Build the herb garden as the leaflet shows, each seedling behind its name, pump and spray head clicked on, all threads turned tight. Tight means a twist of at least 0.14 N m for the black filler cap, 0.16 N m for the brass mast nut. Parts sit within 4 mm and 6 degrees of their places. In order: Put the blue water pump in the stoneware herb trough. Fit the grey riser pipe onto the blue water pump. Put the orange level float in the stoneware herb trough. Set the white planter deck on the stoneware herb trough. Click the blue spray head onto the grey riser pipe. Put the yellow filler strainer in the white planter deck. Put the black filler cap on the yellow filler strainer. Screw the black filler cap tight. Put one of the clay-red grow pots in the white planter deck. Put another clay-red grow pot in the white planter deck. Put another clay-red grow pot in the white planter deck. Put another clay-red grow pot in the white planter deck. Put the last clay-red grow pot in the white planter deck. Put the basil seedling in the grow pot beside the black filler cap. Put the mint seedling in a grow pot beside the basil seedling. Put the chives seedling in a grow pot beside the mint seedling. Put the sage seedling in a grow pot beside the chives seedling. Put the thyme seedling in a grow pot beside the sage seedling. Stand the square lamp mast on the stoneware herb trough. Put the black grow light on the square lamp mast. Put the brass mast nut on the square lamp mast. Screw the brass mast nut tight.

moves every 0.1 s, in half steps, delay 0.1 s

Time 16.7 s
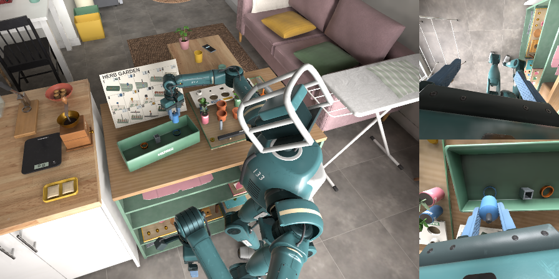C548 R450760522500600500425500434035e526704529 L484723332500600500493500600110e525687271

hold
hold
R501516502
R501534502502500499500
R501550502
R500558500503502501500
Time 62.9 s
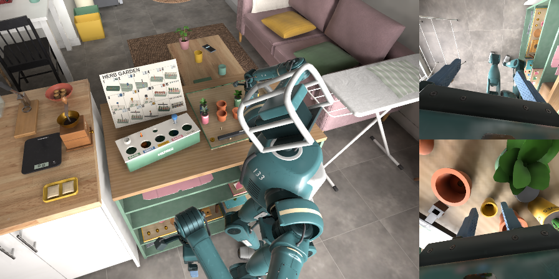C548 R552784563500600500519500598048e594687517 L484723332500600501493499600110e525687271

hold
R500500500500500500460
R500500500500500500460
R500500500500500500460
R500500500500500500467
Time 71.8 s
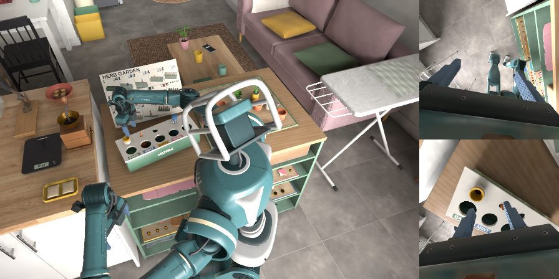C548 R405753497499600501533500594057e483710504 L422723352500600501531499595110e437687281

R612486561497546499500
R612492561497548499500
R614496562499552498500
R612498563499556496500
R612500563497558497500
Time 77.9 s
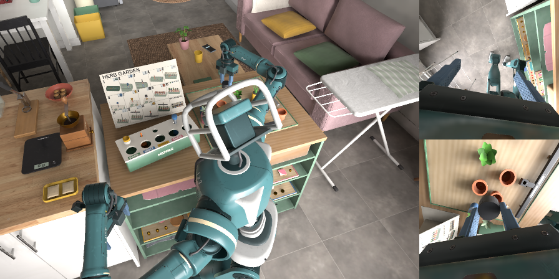C548 R513740559498600497584500445042e567692509 L422723352500600500531500595110e437687281

R392500437498432501500
R395504441498432501500
R395506441498432501500
R398506442498432501500
R398506444498432501500
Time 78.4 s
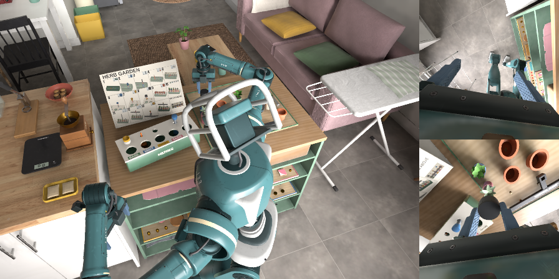C548 R484741542501600495600500506042e550700517 L422723352500600500531500595110e437687281

R400508443498432501500
R398508444500432500500e405534513
R398508444500434500500e401526506
R398508442498434501500e396522499
R397510440498432501500e403508493
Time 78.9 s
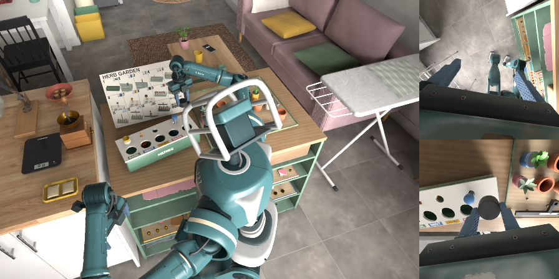C548 R457742526504600496577499564042e524709519 L422723352500600500531500595110e437687281

R393510439499432503500e401492487
R391510440499432503500e396480480
R388512439499434503500e393484471
R388514439499438503500e393494460
R388516437499440503500e390498449
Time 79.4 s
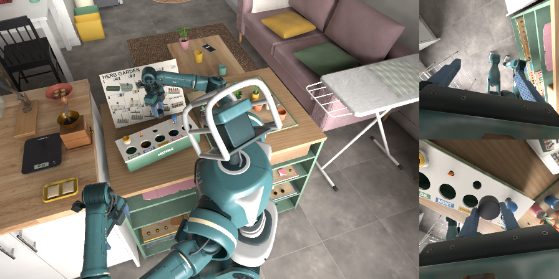C548 R428745509506600499524500597042e495707512 L422723352500600500531500595110e437687281

R388518437499444503500
R388522439501448502500
R398526444501456502500
R414530451499464503500
R440530468499478503500
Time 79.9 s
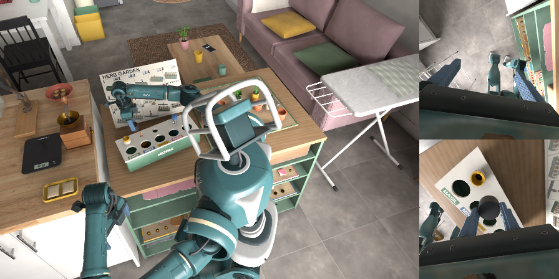C548 R399750493506600501476500597042e469705492 L422723352500600500531500595110e437687281

R464528483501488502500
R486518496
R496508499
R500502500
hold
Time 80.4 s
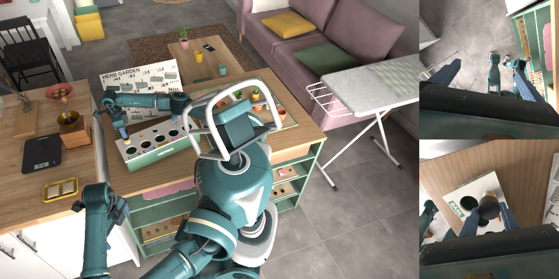C548 R393755489505600502468500595042e465706486 L422723352500600500531500595110e437687281

R501502502
R501514502501500502500
R503526501501500504500
R501530502
R501526502
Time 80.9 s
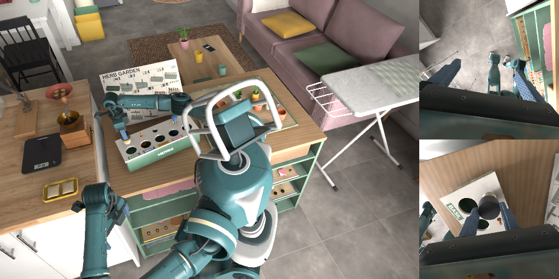C548 R393759490503600503468499595042e467709488 L422723352500600500531499595110e437687281

R500524500
R500522500
R500514500
hold
hold
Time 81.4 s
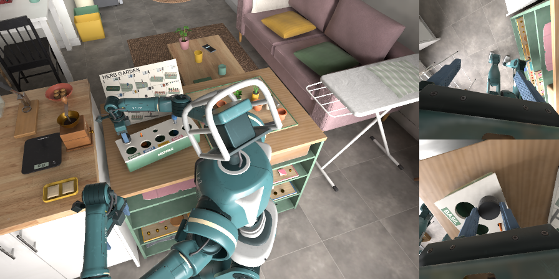C548 R393763489503600503468498595042e467711488 L422723352500600500531499595110e437687281

R500504500500500500512
hold
hold
hold
R500500500
R500506500499500503500
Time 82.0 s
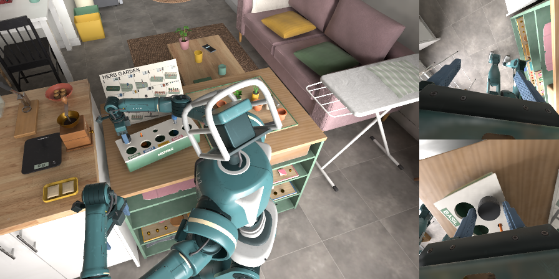C548 R393764489503600503468498595054e467711488 L422723352500600500531499595110e437687281

R500510500498500505500
R500510500498500507500
R500508500498500505500
hold
hold
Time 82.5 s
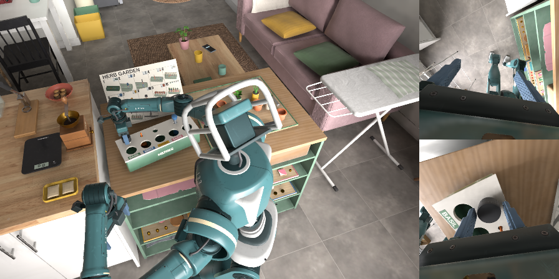C548 R393766490499600501468499595054e469713490 L422723352500600500531499595110e437687281

hold
R500500500500500500482
hold
hold
hold
hold
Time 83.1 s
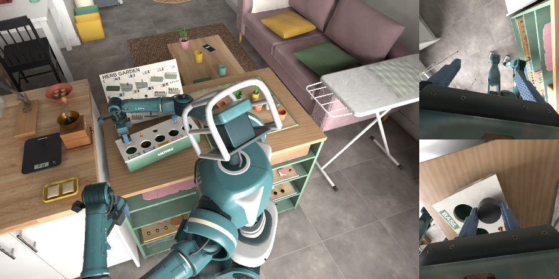C548 R393766490499600501468499595043e469713490 L422723352500600500531499595110e437687281

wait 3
R500500500500544500500
R500500500500588500500
R500500500500604500500
R500500500500604500500
R500500500499606498500
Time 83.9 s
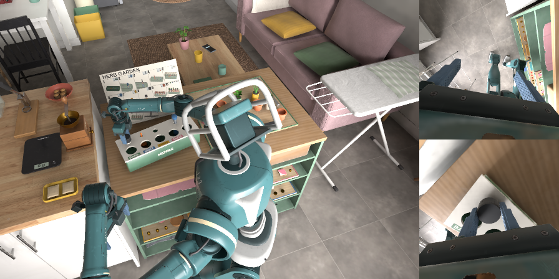C548 R393766489499600501528500596042e469713490 L422723352500600500531499595110e437687281

R500500500499606498500
R500500500500606500500
R500500500500606500500
R500500500499606498500
R500500500499604498500
